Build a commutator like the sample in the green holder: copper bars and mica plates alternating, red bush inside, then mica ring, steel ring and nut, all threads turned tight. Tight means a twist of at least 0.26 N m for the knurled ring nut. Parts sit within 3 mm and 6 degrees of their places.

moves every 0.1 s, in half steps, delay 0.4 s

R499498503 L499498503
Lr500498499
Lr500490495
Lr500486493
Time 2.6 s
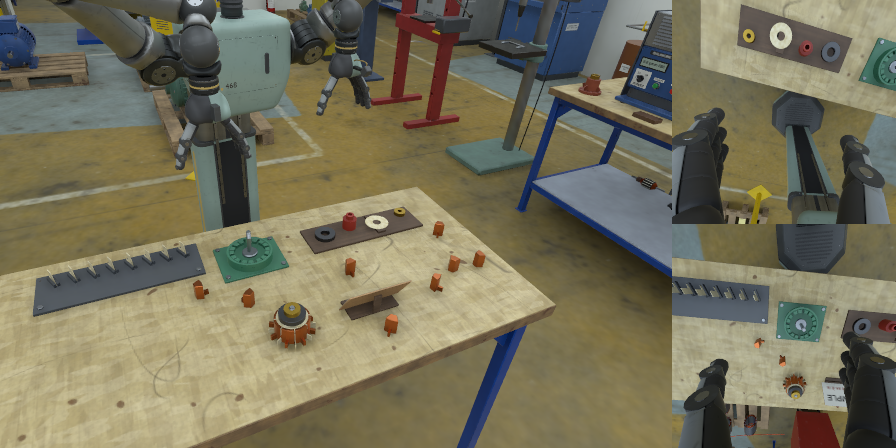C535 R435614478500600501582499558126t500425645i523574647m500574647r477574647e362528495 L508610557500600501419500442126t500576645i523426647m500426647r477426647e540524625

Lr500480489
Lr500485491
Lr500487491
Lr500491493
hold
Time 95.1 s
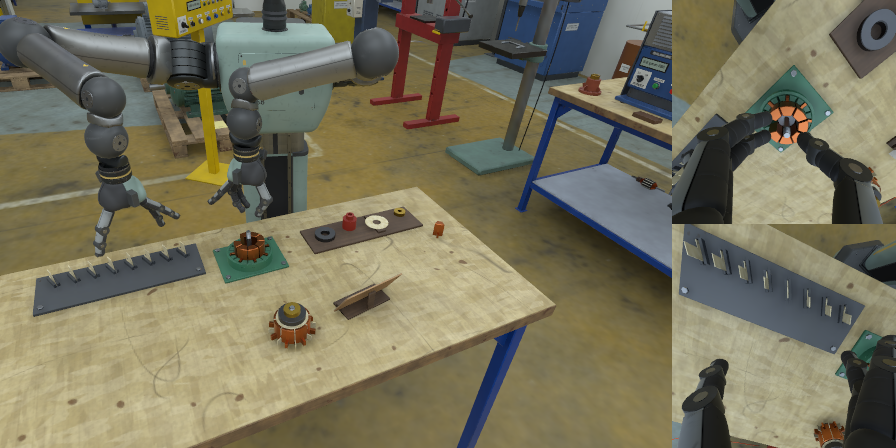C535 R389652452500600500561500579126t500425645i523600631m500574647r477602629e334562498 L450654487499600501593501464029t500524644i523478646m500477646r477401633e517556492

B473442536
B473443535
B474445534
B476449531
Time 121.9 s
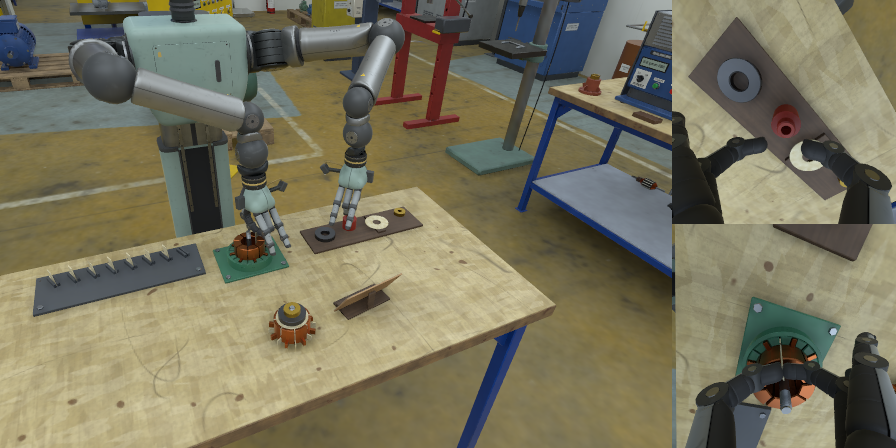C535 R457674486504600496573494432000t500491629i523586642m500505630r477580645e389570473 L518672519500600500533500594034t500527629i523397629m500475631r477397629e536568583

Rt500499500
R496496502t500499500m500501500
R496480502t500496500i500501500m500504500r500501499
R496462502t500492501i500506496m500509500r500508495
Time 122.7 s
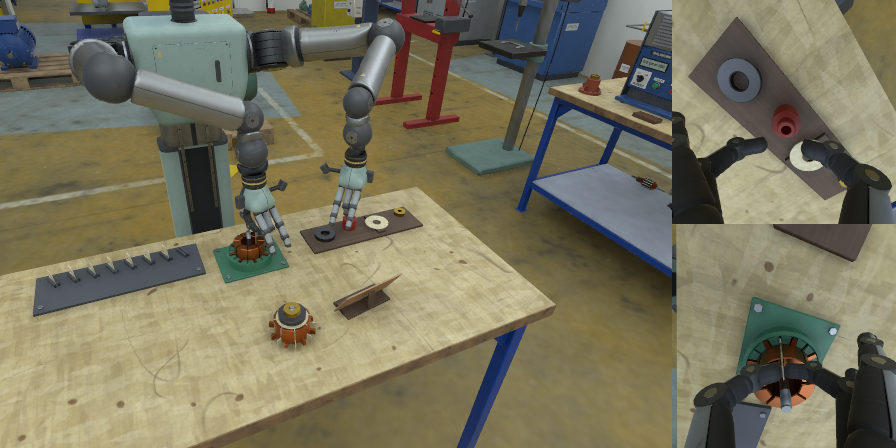C535 R457672487504600496574494432004t500487629i523588641m500509630r477580644e388568473 L518672519500600500533500594034t500527629i523397629m500475631r477397629e536568583

R408466484500430504500i500504497r500507494
R386488480501412506500i500504496
R370506479502400508500i500504496e397476481
R366522480502396508500i500504496r500501499e396484486
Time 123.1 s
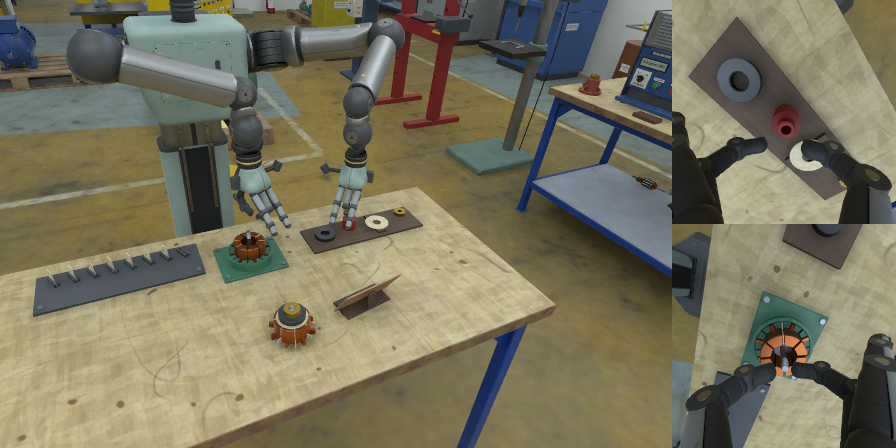C535 R451657486504600496583494444015t500483629i523596635m500515630r477596634e379557472 L518672519500600500533500594034t500527629i523397629m500475631r477397629e536568583

R367544482501396506500i500502498r500501499e400504486
R376562482503402505500e409522486
R396566483503418505500e430528489
R421562487502438504500i500504497
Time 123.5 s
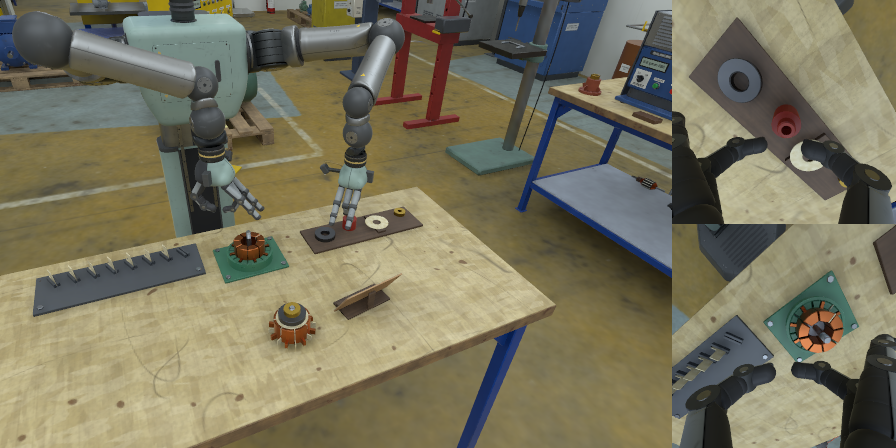C535 R427656481503600498600498508015t500482629i523597634m500515630r477602630e356551468 L517672519500600500533500594034t500527629i523397629m500475631r477397629e536568583

R453542494501462502500
R477522498501482502500e486524494
R491508500i500504496e493516495
R496502502500498500500i500504496
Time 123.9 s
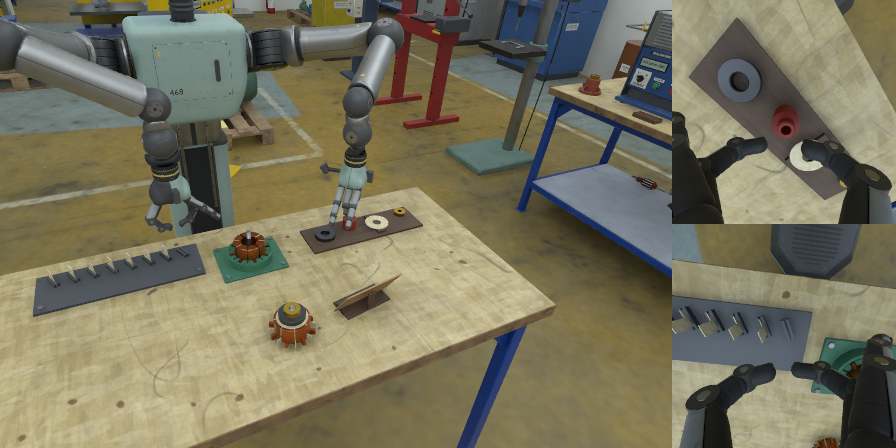C535 R402669477501600500573500568015t500482629i523595635m500515630r477602629e340557465 L517672519500600500533500594034t500527629i523397629m500475631r477397629e536568583

hold
hold
R498502501
R496506500500502500500
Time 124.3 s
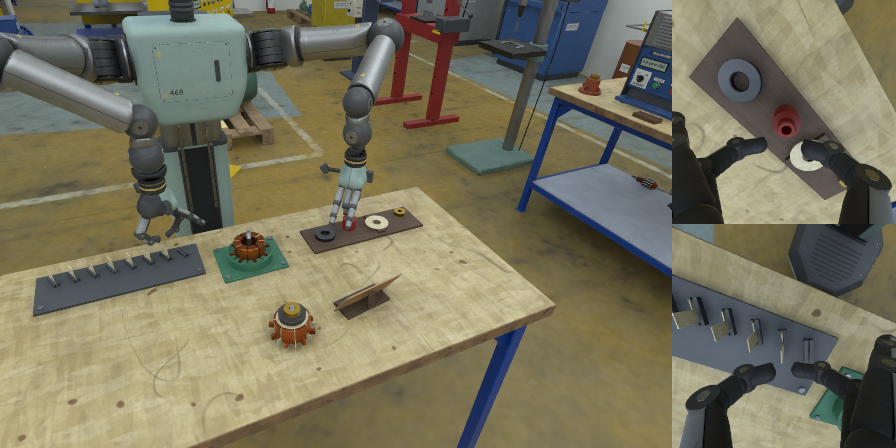C535 R398673477500600500564500577015t500482629i523599632m500515630r477602629e337560464 L517672519500600500533500594034t500527629i523397629m500475631r477397629e536568583

R496512500
R498518501e504526494
R499524503e503534492
R498524501t500502500m500499500e501534493
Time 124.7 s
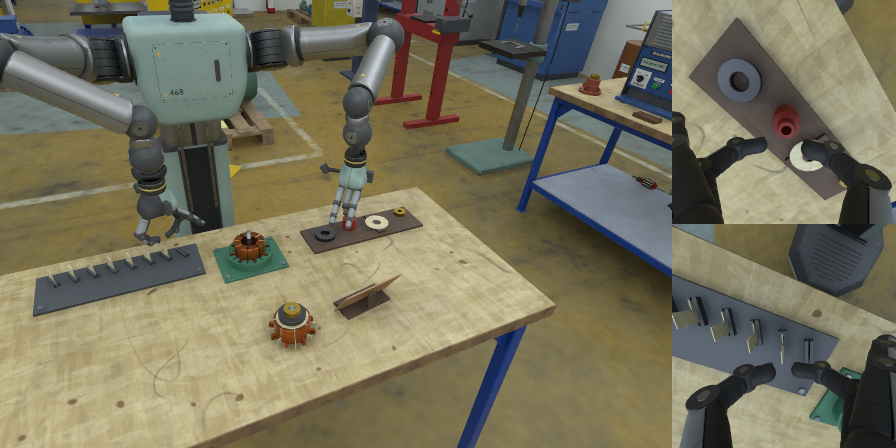C535 R397674477500600500564500577015t500482629i523599633m500515630r477602629e337560464 L517672519500600500533500594034t500527629i523397629m500475631r477397629e536568583

R498518501t500505500m500495500e502524495
R498512501e505514497
Rt500505500m500495500e502506499
Rt500504500m500495500
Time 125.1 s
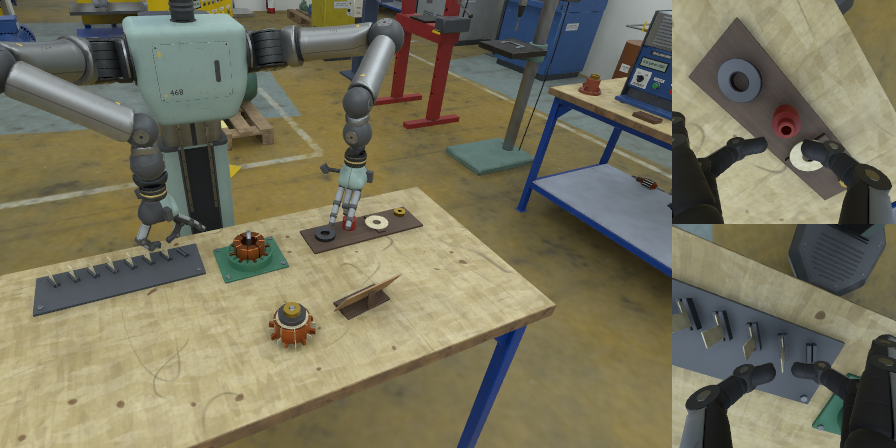C535 R397679476500600500564500577015t500483629i523599633m500515630r477602629e337566463 L517672519500600500533500594034t500527629i523397629m500475631r477397629e536568583

Rt500504500m500495500
Rt500504500m500495500
R498500501t500504500m500496500
Rt500500499m500499499
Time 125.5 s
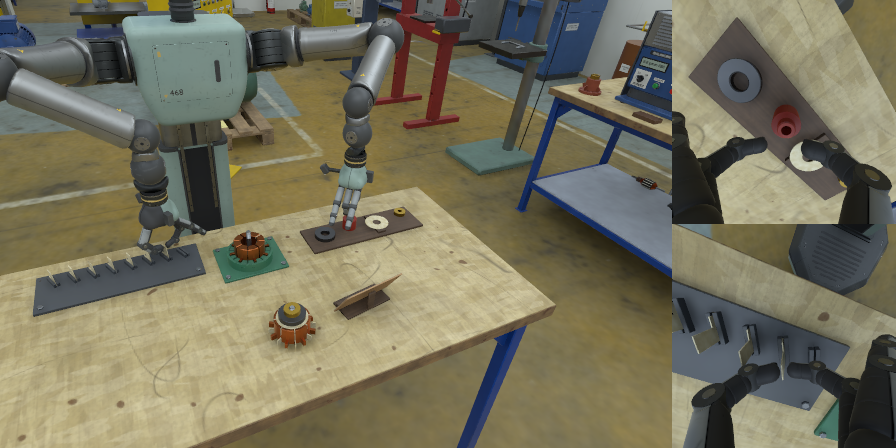C535 R397681476500600500564500577004t500488629i523599633m500509630r477602629e337568462 L517672519500600500533500594034t500527629i523397629m500475631r477397629e536568583

Rt500501498i500502498m500496497r500498502
Rt500502497i500498501m500494496r500494505
Ri500495504m500495497
Rt500503498i500495504r500494505
R499496503i500496503m500495498r500494505
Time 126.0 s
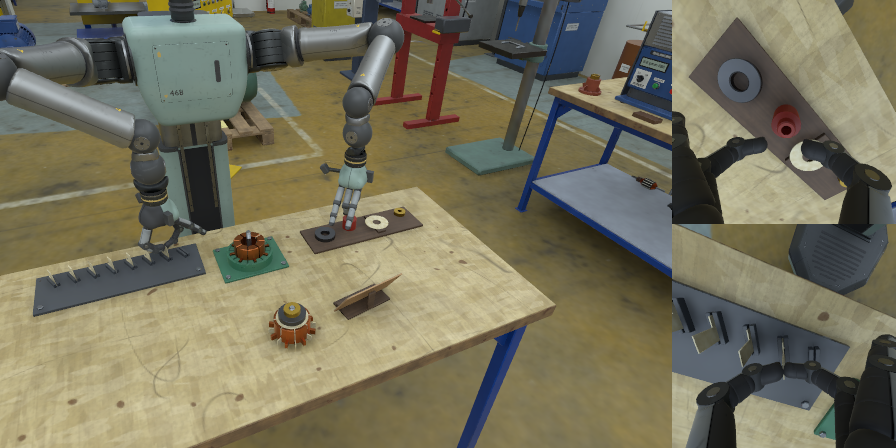C535 R397681476500600500564500577000t500490629i523598633m500506630r477602629e337568462 L517672519500600500533500594034t500527629i523397629m500475631r477397629e536568583

R499488503t500503499r500493505
R498478501i500498501r500493505
R504458503498502501500i500498501r500493504
R513438505498508501500m500495497r500493504
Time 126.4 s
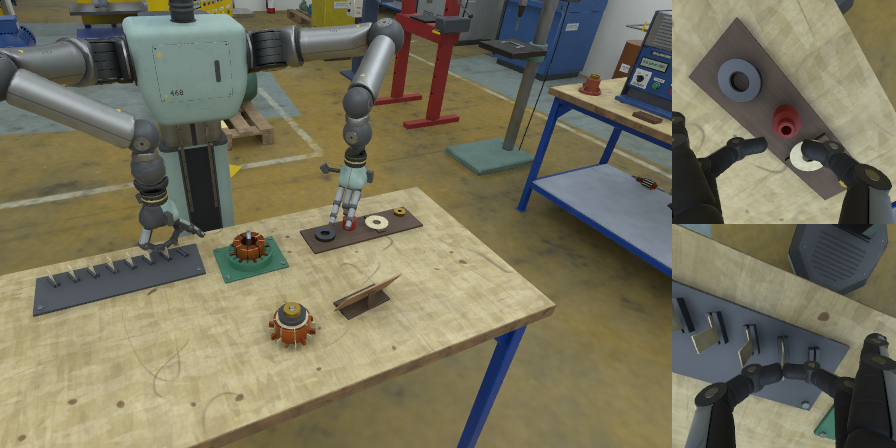C535 R397681476500600500564500577000t500490628i523592638m500506630r477596634e337568462 L517672519500600500533500594034t500527629i523397629m500475631r477397629e536568583

R537424511500518500500i500497502r500494504
R561422515500528500500i500496503r500493503
R588436522498540501500e587462509
R613454527498550501500i500499500r500498501e614474511
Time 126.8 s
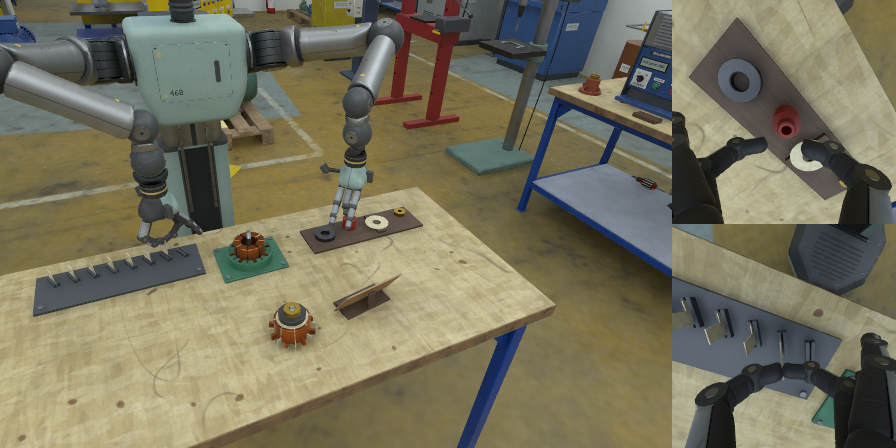C535 R399672477500600500566500575000t500490628i523589640m500505630r477587641e337563464 L517672519500600500533500594034t500527629i523397629m500475631r477397629e536568583

R628478531500556500500i500503498r500497501e627496514
R629500533500558500500
R619518529500554500500
R602528526499546498500
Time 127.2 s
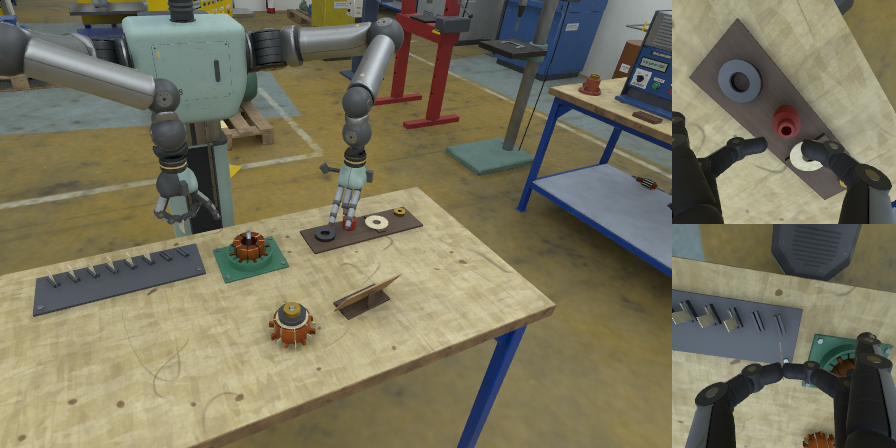C535 R418658481499600499585501553000t500490628i523585642m500505630r477580644e353555466 L517672519500600500533500594034t500527629i523397629m500475631r477397629e536568583

R574526520499534498500
R546520513497524499500
R522512505
R505504502499504498500
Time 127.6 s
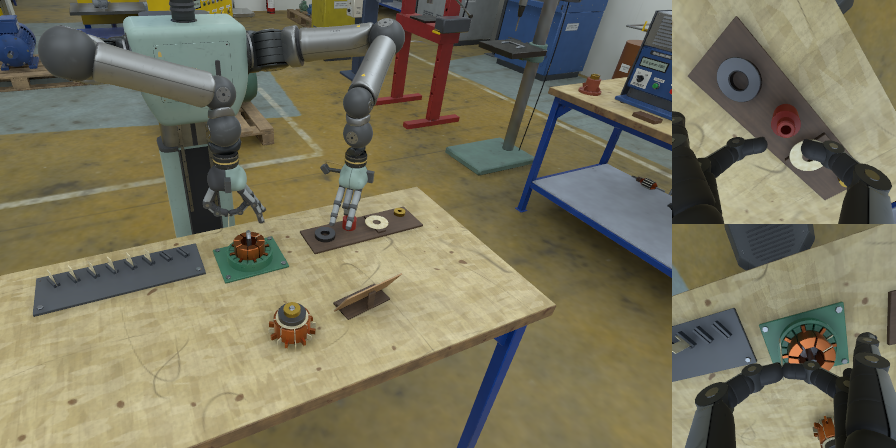C535 R444661488498600500599502516000t500490628i523587641m500505630r477577645e379561471 L518672519500600500533500594034t500527629i523397629m500475631r477397629e536568583

hold
hold
hold
hold
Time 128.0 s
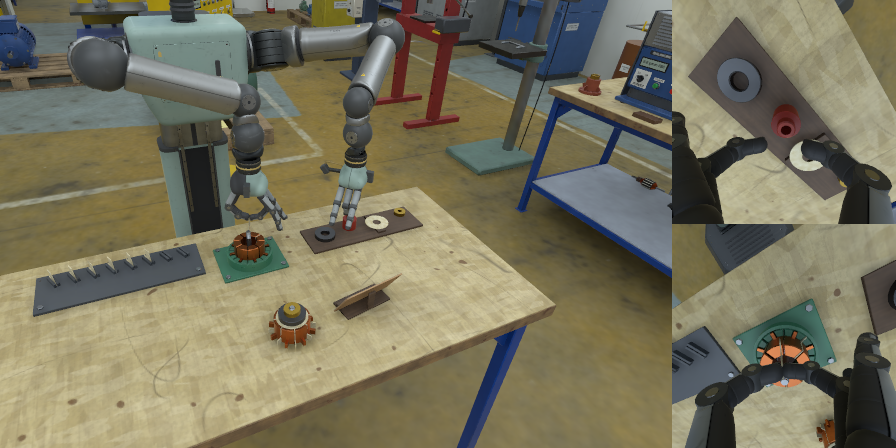C535 R451665489498600500600502504000t500490628i523587641m500505630r477577645e386564473 L518672519500600500533500594034t500527629i523397629m500475631r477397629e536568583

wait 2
R498498501500500496500
R497498499500500491500
R496500500502500490500
R497502499501500488500e480502490
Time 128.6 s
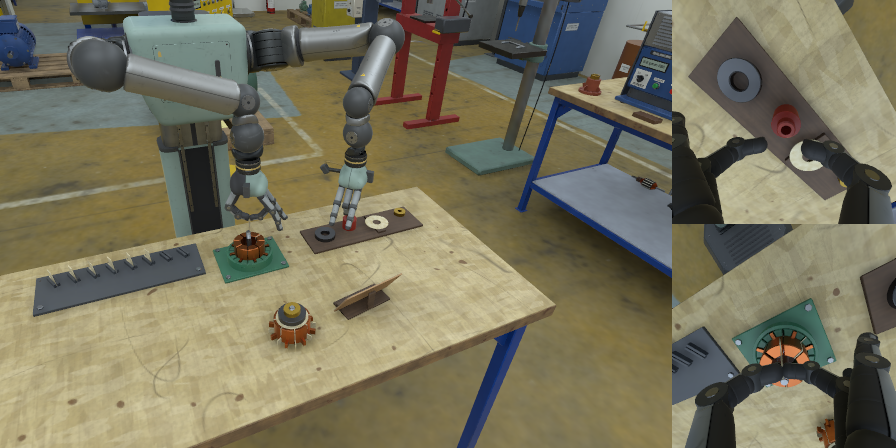C535 R451665489498600500600502504000t500490628i523587641m500505630r477577645e386564473 L518672519500600500533500594034t500527629i523397629m500475631r477397629e536568583

R497508499501500493500
R498514501
R498520501
R498526501
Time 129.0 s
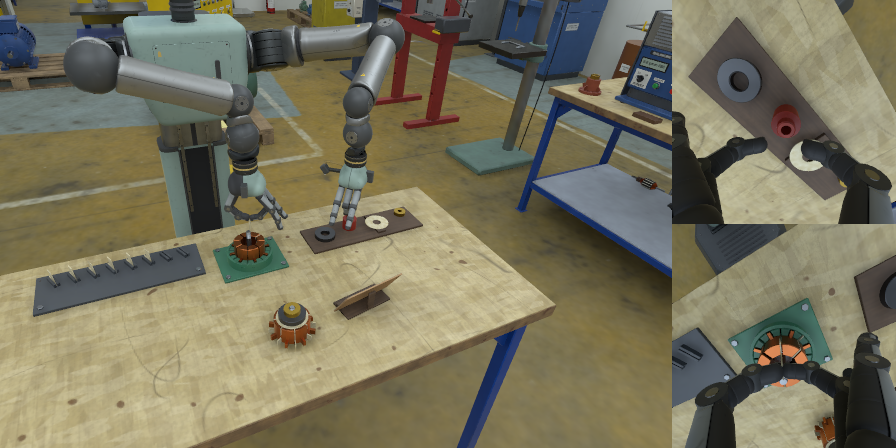C535 R451665489505600500600495504000t500490628i523587641m500505630r477577645e382565470 L517672519500600500533500594034t500527629i523397629m500475631r477397629e536568583

R496528500
R496526500
R496520502
R499512503
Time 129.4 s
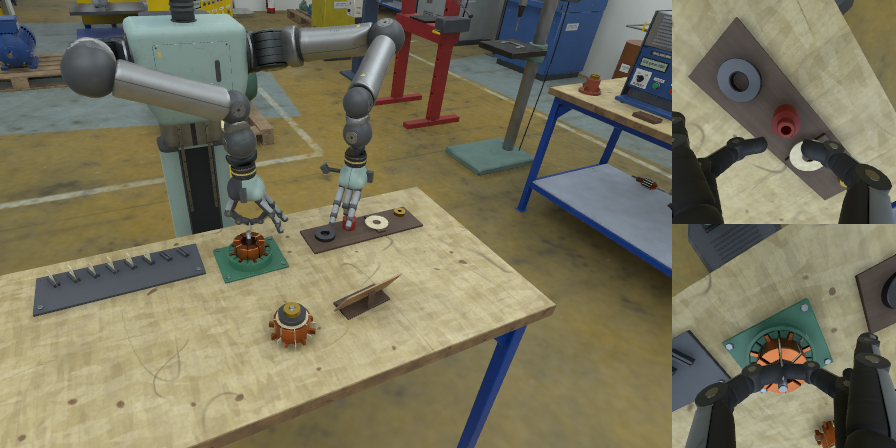C535 R451669489506600501600494504000t500490628i523587641m500505630r477577645e382567470 L518672519500600500533500594034t500527629i523397629m500475631r477397629e536568583

R498506501
hold
hold
hold
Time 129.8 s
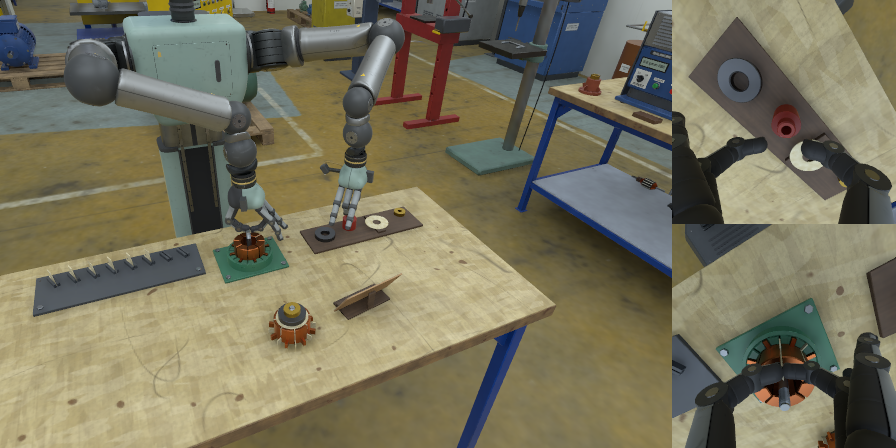C535 R451674489506600501600494504000t500490628i523587641m500505630r477577645e383571470 L518672519500600500533500594034t500527629i523397629m500475631r477397629e536568583

R498500501t500502499i500501499m500497498
Rt500499500i500501500m500499500
R496500502m500501500
Rt500499500i500501499
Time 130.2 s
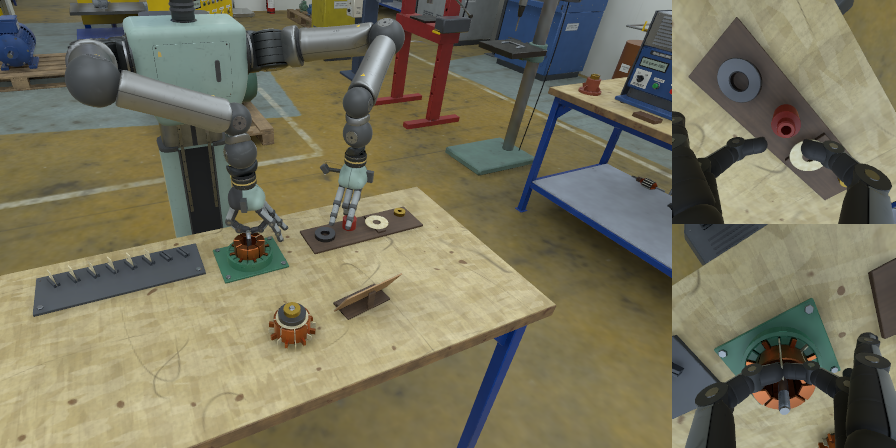C535 R451674489506600501600494504000t500490628i523587641m500505630r477577645e383571470 L518672519500600500533500594034t500527629i523397629m500475631r477397629e536568583

Rt500499500m500501500
R498494501t500498500m500502500r500502499
R498480501t500494500m500506500r500503499
R494462501500498500500t500493500i500509494m500509500r500514493
R481438498500492500500t500495500i500512491m500507500r500517491e478456500
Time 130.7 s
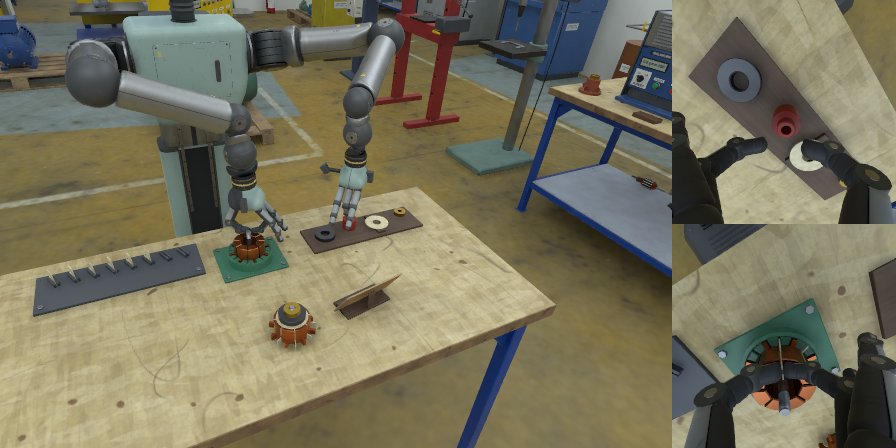C535 R451675489506600501600494504000t500489629i523587641m500507630r477577645e383571470 L518672519500600500533500594034t500527629i523397629m500475631r477397629e536568583

R463422493500486500500t500498500r500516490
R435426485498478501500i500508493r500511492
R407444478499468503500i500506495
R386468471498458505500e400466486
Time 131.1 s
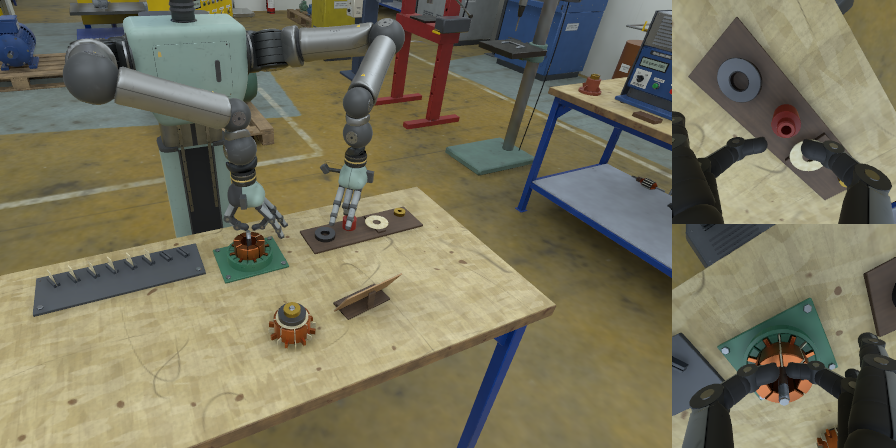C535 R451669489506600501600494506011t500484629i523591639m500513630r477585641e380566469 L518672519500600500533500594034t500527629i523397629m500475631r477397629e536568583

R373490466498452505500r500504496e390476489
R366510467498450505500i500501499r500504497e387494490
R367530469500450504500e388510494
R372552471500452504500
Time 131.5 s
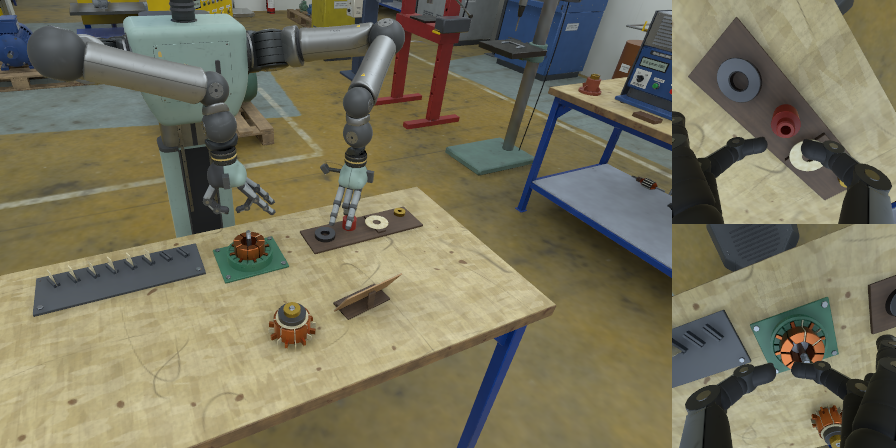C535 R435655485505600501597495526015t500483629i523601630m500515630r477598633e361556467 L518672519500600500533500594034t500527629i523397629m500475631r477397629e536568583

R384566472500456504500
R407566478500466504500
R433554486499474503500
R463532493499486503500
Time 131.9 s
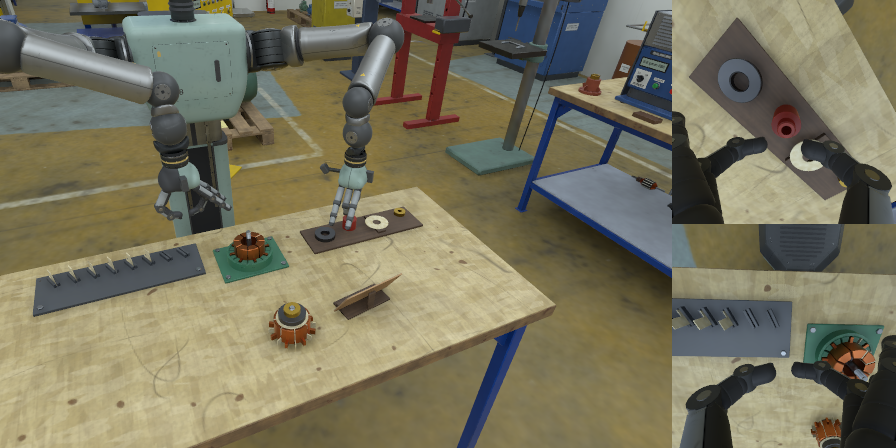C535 R410658478503600500583497556015t500483629i523602629m500515630r477601631e342555465 L517672519500600500533500594034t500527629i523397629m500475631r477397629e536568583

R484516499499494503500
hold
hold
hold
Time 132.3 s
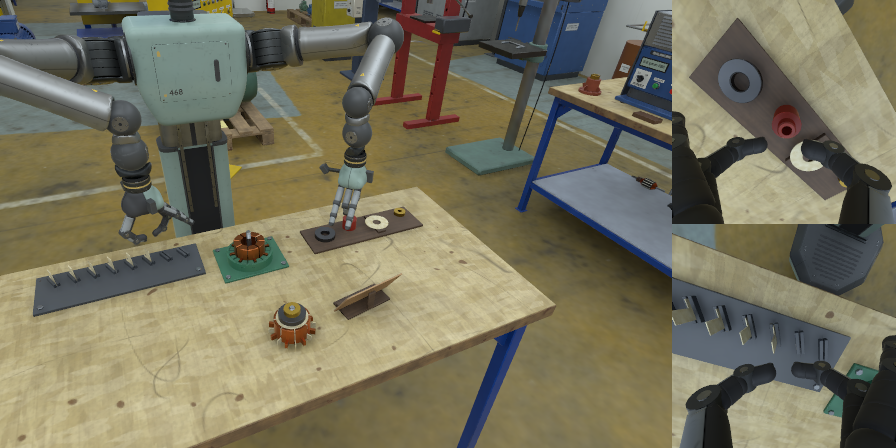C535 R389672472501600501564499576015t500483629i523602629m500515630r477602629e324565465 L517672519500600500533500594034t500527629i523397629m500475631r477397629e536568583

R498500501
hold
R497502499499502498500
R497506499
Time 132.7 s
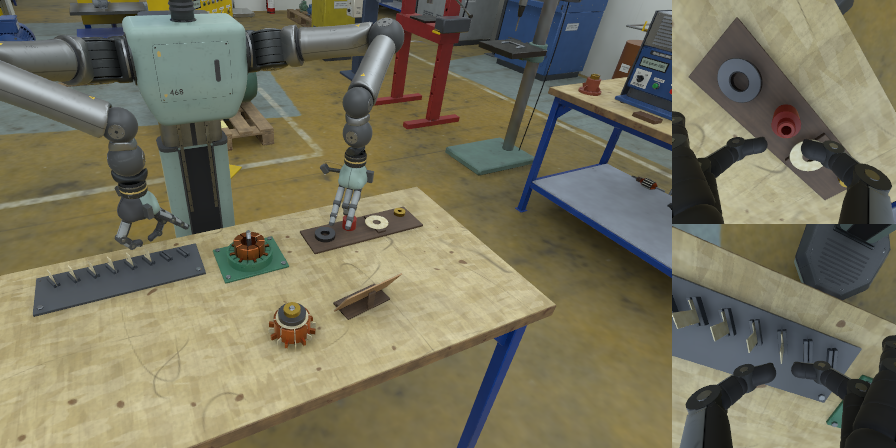C535 R388674472500600500563500577015t500483629i523602629m500515630r477602629e324565465 L517672519500600500533500594034t500527629i523397629m500475631r477397629e536568583

R497512499500502500500
R498518501
R498522501e502526495
R498522501t500502500m500498500e497530495
R499518503t500505500m500495500
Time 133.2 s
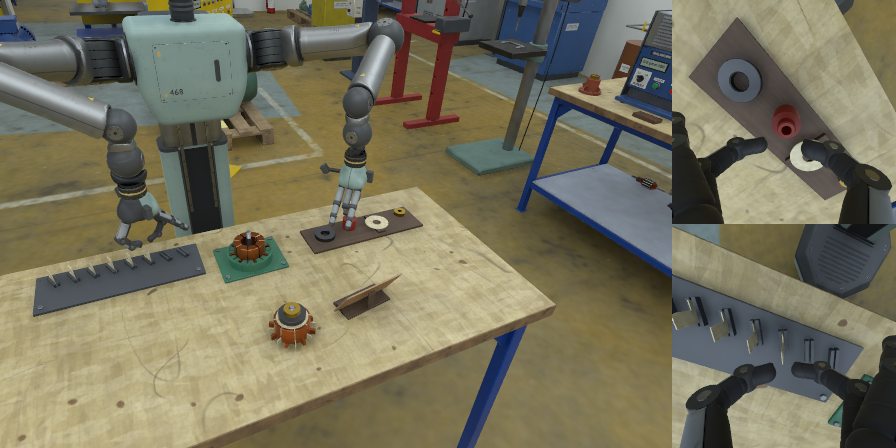C535 R388675472500600500564500577015t500483629i523602629m500515630r477602629e324566465 L517672519500600500533500594034t500527629i523397629m500475631r477397629e536568583

R499512503
Rt500504500m500495500
R498500501t500504500m500495500
Rm500495500
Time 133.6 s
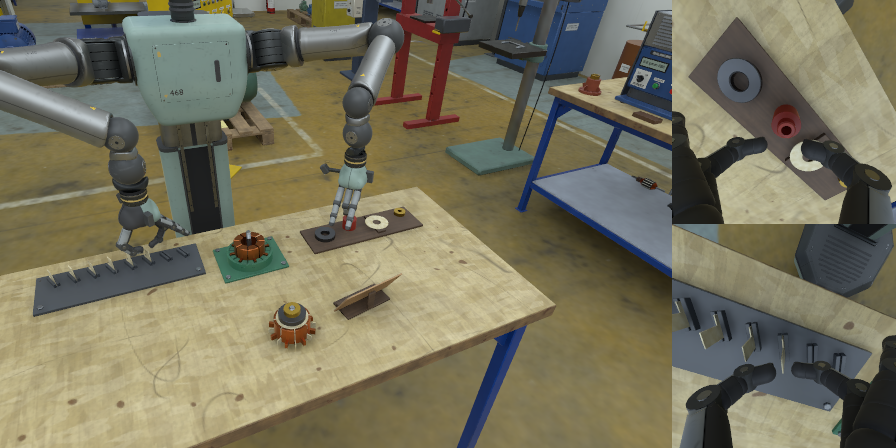C535 R388680472500600500565500576013t500483629i523602629m500514630r477602629e324571464 L517672519500600500533500594034t500527629i523397629m500475631r477397629e536568583

Rt500504500m500495500
Rt500504500
Rt500500499m500499499
Rt500501498i500498502m500496497r500498502
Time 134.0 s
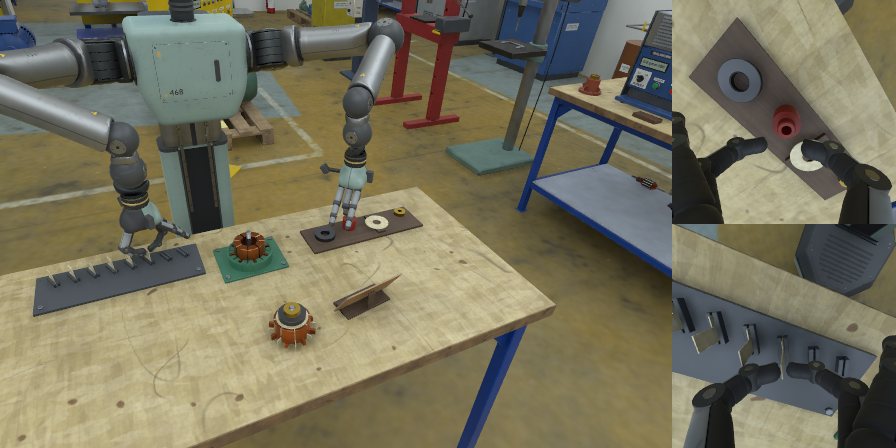C535 R388681472500600500565500576003t500488629i523602629m500508631r477602629e325572464 L517672519500600500533500594034t500527629i523397629m500475631r477397629e536568583

Rt500502497i500494505m500494495r500494505
Rm500494497
Ri500494505r500494505
Rt500503499i500494505r500494505
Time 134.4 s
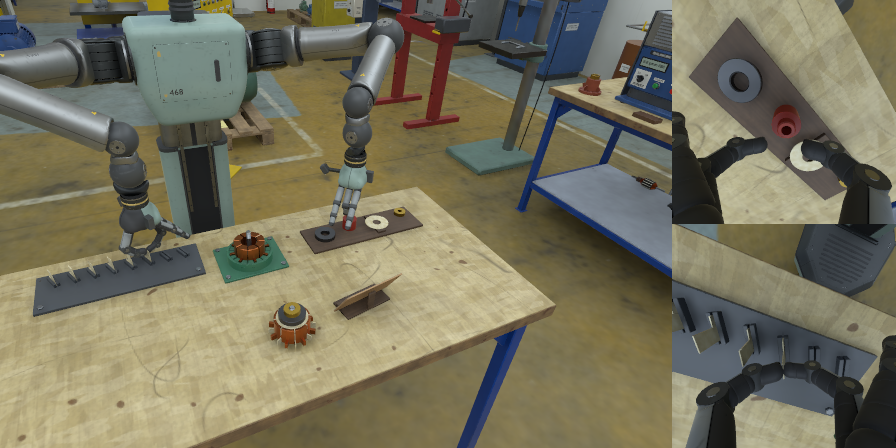C535 R388681472500600500565500576000t500490629i523602629m500507631r477602629e324572464 L517672519500600500533500594034t500527629i523397629m500475631r477397629e536568583

R499490503i500493505r500494505
R501476502i500493505r500493505
R505456502i500493504
R513438505i500493504
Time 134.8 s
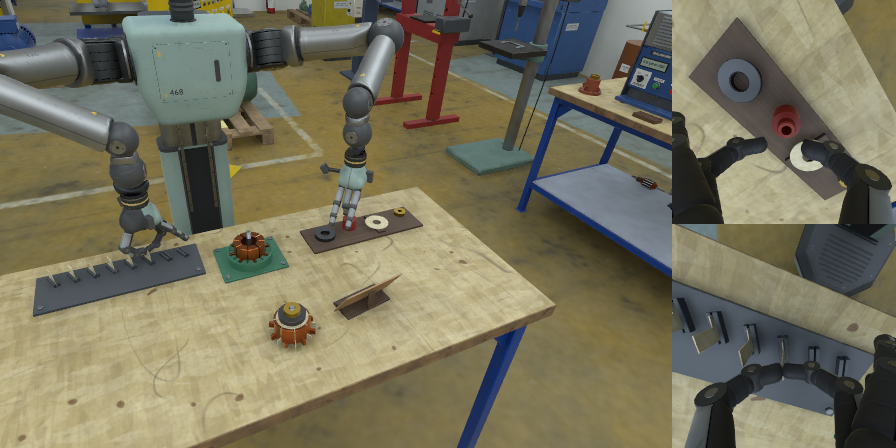C535 R388681472500600500565500576000t500490628i523596634m500505630r477596634e324572464 L517672519500600500533500594034t500527629i523397629m500475631r477397629e536568583

R537428513500502500500i500493504m500494497r500498501
R565426520i500493504r500498501
R593442526499502503500r500497501e595456494
R617462530r500497502e624468495
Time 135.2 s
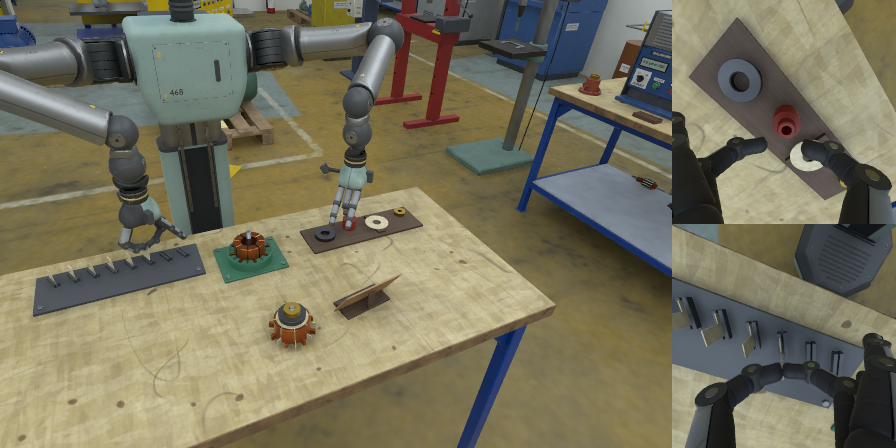C535 R389674472500600500565500576000t500490628i523588640m500505630r477589640e324567465 L517672519500600500533500594034t500527629i523397629m500475631r477397629e536568583

R629482533498502501500r500496502e636486501
R628498536i500499500m500495497r500495502e638500509
R620510533500502500500r500498501e628510516
R613518532499502498500i500499500r500497501
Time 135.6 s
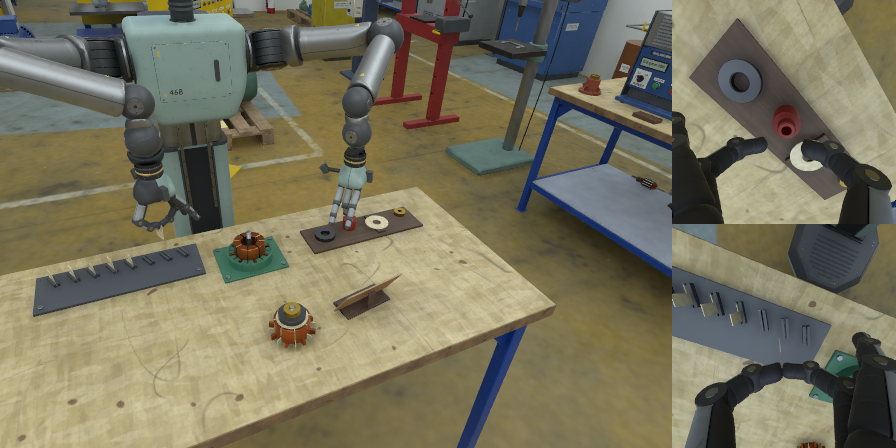C535 R405660476500600499566501576000t500490628i523581644m500505630r477586641e343558464 L517672519500600500533500594034t500527629i523397629m500475631r477397629e536568583

R588522526499502498500i500498501r500496502
R561518517499502498500r500497501
R533512508r500497501
R511504504
